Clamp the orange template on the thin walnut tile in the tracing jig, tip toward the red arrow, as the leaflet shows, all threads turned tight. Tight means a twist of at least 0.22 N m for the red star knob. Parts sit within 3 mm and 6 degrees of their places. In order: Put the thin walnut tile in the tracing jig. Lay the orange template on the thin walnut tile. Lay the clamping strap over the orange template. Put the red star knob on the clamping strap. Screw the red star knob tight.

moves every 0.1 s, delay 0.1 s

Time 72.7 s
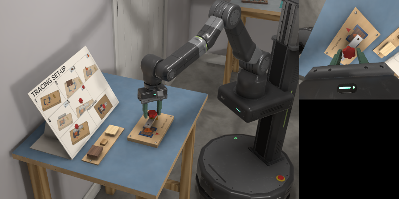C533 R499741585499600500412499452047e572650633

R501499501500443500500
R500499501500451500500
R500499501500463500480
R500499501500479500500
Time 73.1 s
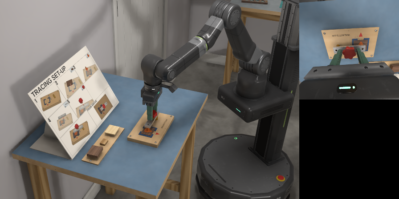C533 R499742585499600500474500403047e572650633

hold
hold
hold
hold
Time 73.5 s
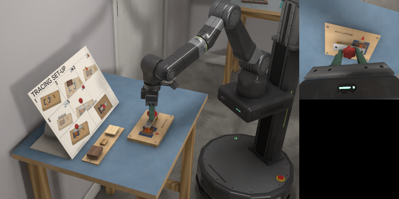C533 R499741585499600500493500400036e572650633

R501499501500502500500
R501499501500514500500
R501499501500529500500
R501499501500543500500
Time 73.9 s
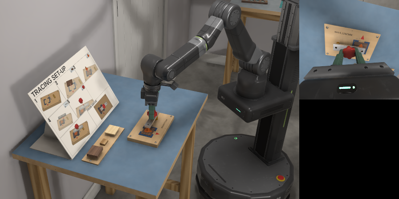C533 R499741585499600500484500401035e572650633

R501499501499553500500
R501499501499557500500
R501499501499558500500
R501499501499558501500
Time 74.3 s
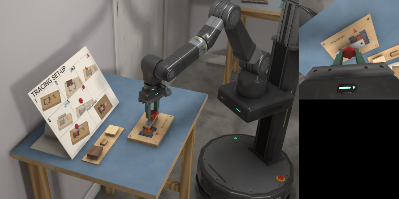C533 R499742585499600500423500437035e572650633

R501499501499558501500
R501499501499558501500
R500499501499558501500
R500499501499558501500
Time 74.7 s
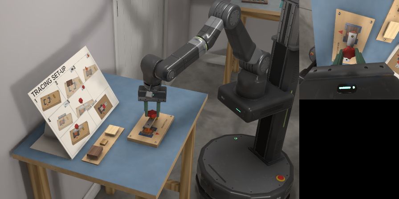C533 R499742585500600501401500517035e572650633

R500499501499558501500
R500499501499558501500
R500500501499558501500
R500500501499558502500
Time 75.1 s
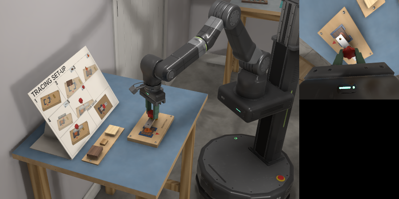C533 R499742585500600500458500591035e572650633

R500500501499558502500
R500500501499559501500
R500500501499559501500
R500500501499558501500
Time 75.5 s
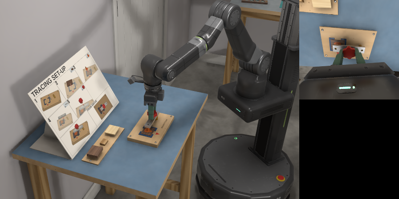C533 R499742585500600500531500595035e572650633

R500500501499558501500
R500500501499558501500
R500500501499558501500
R500500501499558501500
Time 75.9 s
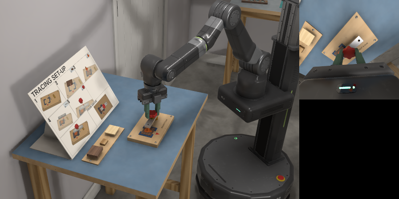C533 R499742585500600500596500528035e572650633

R500500501499556501500
R500500501499549501500
R501500501499538501500
R501500501499521501500
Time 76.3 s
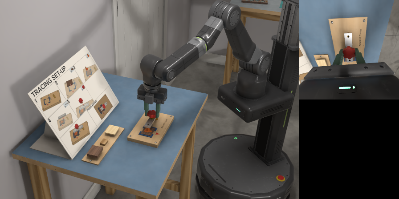C533 R499742585500600500592500460035e572650633

R501500501500507501500
R501500501500501501500
hold
R501500501500500501512
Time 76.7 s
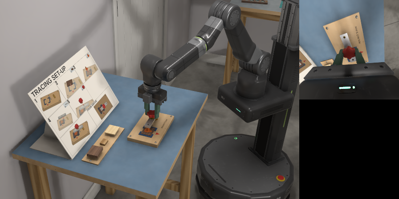C533 R499742585500600500582500443035e572650633

hold
hold
R500499501
R500498501500497501500
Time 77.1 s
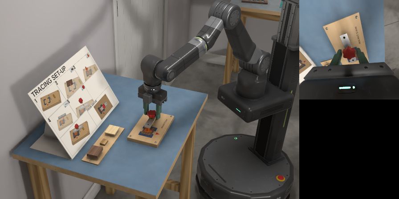C533 R499742585500600500582500443047e572650633

R500499501500485501500
R501499501500471500500
R501499501500457500500
R500499501500447500500
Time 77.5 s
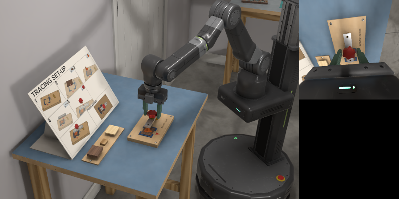C533 R499742585499600500595501470047e572650633

R500499500500443500500
R500499500501442500500
R501500501501442500500
R501500501500442500500
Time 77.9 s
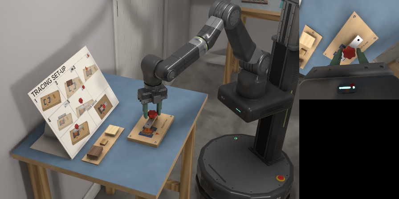C533 R499742585499600500586501551047e572650633

R500499501500442500500
R500499501500442500500
R501499501501442500500
R501499501501442500500
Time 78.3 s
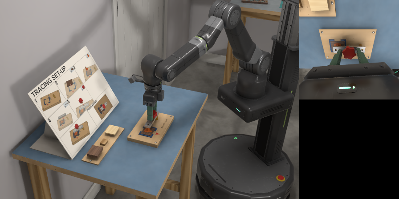C533 R499742585499600500518501598047e572650633

R501499501501442500500
R500499501500442500500
R500499501500442500500
R501499501500442500500
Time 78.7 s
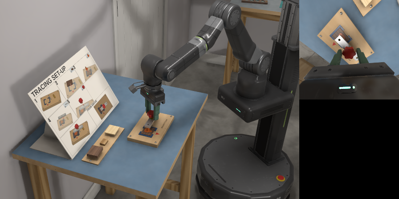C533 R499742585499600500437500578047e572650633

R501499501501442500500
R501499501501442501500
R501500500500442501500
R501499500500443500500
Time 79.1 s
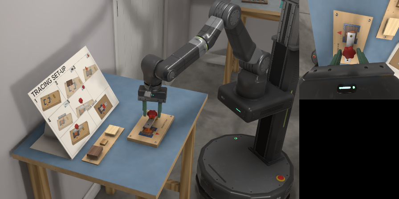C533 R499742585499600500400499503047e572650633

R500499501501443500500
R500499501501442500500
R500499501501442500500
R501499501500443500500
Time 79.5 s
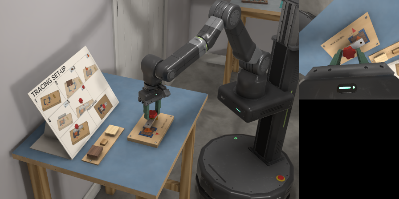C533 R499742585499600500432500427047e572650633

R501499501500451500500
R500499501500463500480
R500500501500479500500
hold
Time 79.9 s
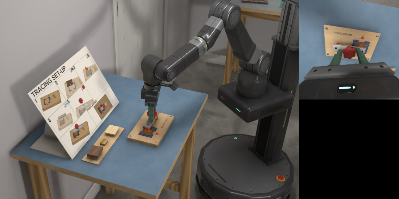C533 R499742585499600500490500401047e572650633

R501499501
R501499501500503501500
R501499501500515501500
R501499501499530500500
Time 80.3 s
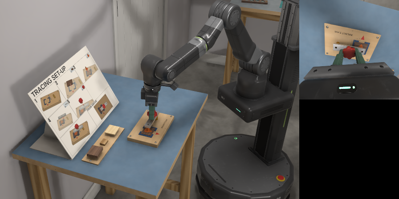C533 R499742585499600500489500401035e572650633

R501499501499545500490
R501499501499555500500
R501499501499559500500
R501499501499560501500
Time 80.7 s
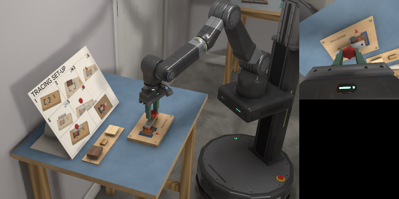C533 R499742585499600501428500431035e572650633

R501499501499560501500
R501499500498560501500
R501499500499560501500
R500499500499560501500
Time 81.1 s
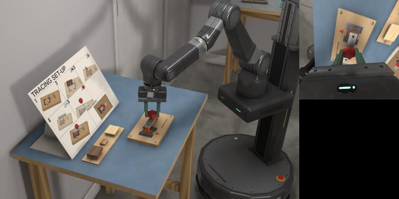C533 R499742585500600501401500512035e572650633

R500499501499560501500
R500499501499560501500
R500499501499560502500
R500499501499560502500
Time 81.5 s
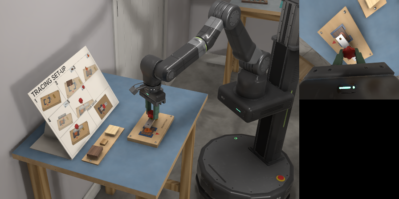C533 R499742585500600500447500584035e572650633

R500499501499560501500
R500499501499558501500
R500499501499551501500
R500499501500542501500
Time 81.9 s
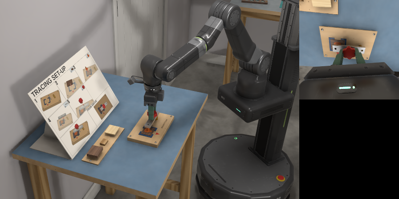C533 R499742585500600500529500596035e572650633

R500499501500531501500
R500499501500522501500
R500499501500512501500
hold
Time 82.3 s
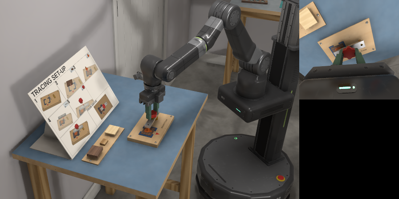C533 R499742585500600500565500576035e572650633

hold
R500499501500520501500
R500499501500539501500
R500499501499542501500
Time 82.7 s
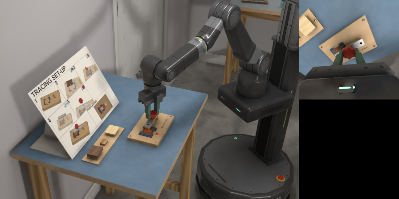C533 R499742585500600500579500561035e572650633

R500499501499535501500
R500499501499521501500
hold
hold
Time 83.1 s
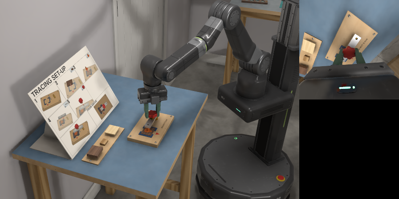C533 R499742585500600500597500526035e572650633

R500499501500502501521
hold
hold
hold
R501499501
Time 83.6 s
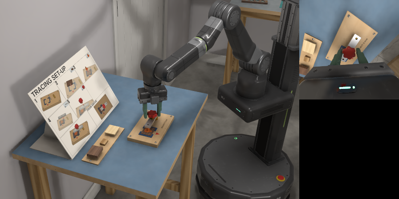C533 R499742585500600500597500525056e572650633

hold
hold
hold
R501495501
R501490501
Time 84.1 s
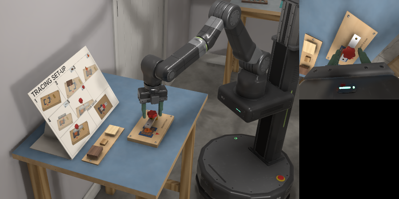C533 R499742585499600500597501524056e572650633

R501483502501498501500
R502478504503494501500
R504474506507488502500
R506474509511483504500
